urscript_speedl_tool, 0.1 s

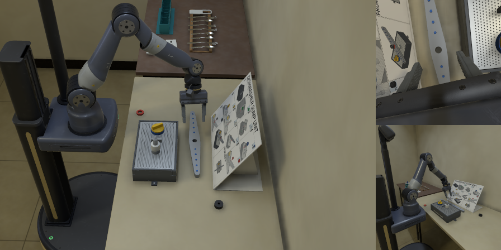R 51 1216 1317, 4 91 -41, -99 -1 -12, 70. Base. Camera 1332, 1 69 73, 100 -2 0

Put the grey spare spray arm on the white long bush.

speedl(in_tool([-0.028, -0.030, 0.092, -0.10, -0.07, 0.22]), a=5)
rq_move(92)
set_base([0.000, 0.000, 0.00])
